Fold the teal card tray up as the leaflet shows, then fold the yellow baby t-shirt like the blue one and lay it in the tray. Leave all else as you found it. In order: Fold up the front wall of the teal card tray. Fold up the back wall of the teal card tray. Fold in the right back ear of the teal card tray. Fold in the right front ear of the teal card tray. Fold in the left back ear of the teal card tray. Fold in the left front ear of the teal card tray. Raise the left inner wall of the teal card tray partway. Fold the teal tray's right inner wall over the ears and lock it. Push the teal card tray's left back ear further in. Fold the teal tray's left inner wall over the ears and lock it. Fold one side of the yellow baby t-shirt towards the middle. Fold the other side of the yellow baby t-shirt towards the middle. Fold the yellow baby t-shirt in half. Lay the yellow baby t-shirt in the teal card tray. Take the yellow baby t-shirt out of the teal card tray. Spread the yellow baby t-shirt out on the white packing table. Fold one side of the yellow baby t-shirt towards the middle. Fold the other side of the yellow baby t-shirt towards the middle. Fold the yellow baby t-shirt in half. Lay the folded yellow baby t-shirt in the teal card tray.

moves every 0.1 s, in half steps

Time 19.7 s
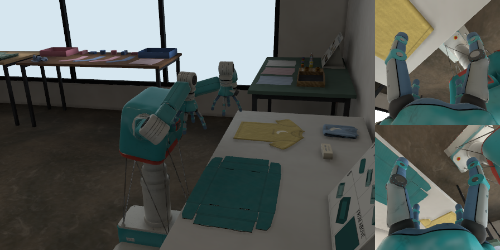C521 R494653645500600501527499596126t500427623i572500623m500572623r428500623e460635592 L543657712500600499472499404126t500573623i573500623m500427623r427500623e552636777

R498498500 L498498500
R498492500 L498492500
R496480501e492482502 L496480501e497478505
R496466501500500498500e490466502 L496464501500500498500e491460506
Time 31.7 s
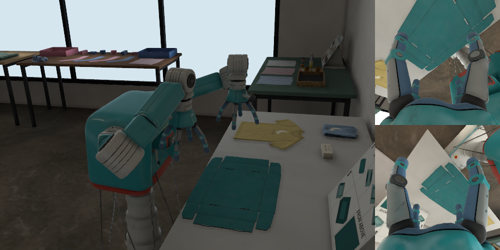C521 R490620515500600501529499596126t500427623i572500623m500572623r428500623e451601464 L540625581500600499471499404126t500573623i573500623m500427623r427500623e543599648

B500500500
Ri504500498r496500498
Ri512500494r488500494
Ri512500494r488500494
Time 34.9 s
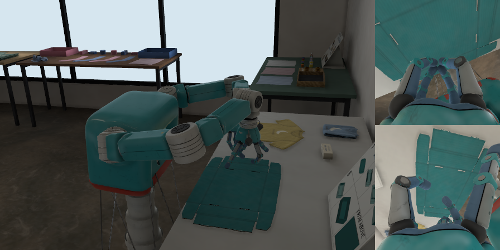C521 R544646539499600500437500578033t500476612i595500610m500522611r405500610e492607490 L542661591491598482516483403006t500511621i507500620m500492620r493500620e549617672

R535532518500474498500 L499530511497490503500t500501501i504500502m500496502r496500502
R535532516500474498500 L499530511497488503500t500500501i497500499m500504498r503500499
R533534515500474500500 L500530510497488503500t500504503i507500504m500494503r493500504
R531534515500474500500 L500530510497488503500
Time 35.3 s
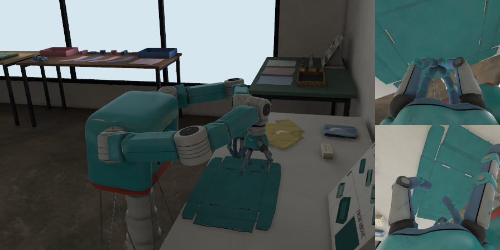C521 R552654543499600500423500564033t500477612i595500610m500523611r405500610e497611496 L543668593491597478524481405008t500512622i509500622m500490622r491500622e549621676

R531534515500474498500 L500530508495488503500
R528534514500476498500 L499530511495488503500r497500501
R529540515500478500500 L499530511497488503500i501500500
R531546517500480500500 L500530510497488503500
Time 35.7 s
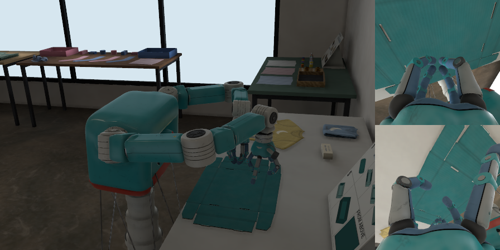C521 R558662545500600500414500551033t500477612i595500610m500523611r405500610e501616501 L543674595490596475532479408013t500513623i513500623m500487623r487500623e549626680

R531550515500482500500 L500530510497490503500
R526552514500484500500 L500530510495490503500
R524554513500486498500 L500530510495488503500
R523556511500486498500 L500530510497488503500
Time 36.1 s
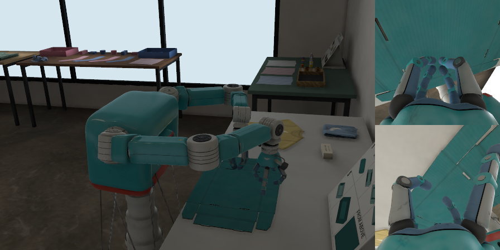C521 R564674548500600500409500540033t500477612i595500610m500523611r405500610e504622508 L543681596490595471540477411013t500513623i513500623m500487623r487500623e548631685

R521556509500486500500 L500530508497488503500
R517556510500486500500 L498530509497488503500
R513544509500488498500 L498522509497490503500
R508532506500492498500 L500514506
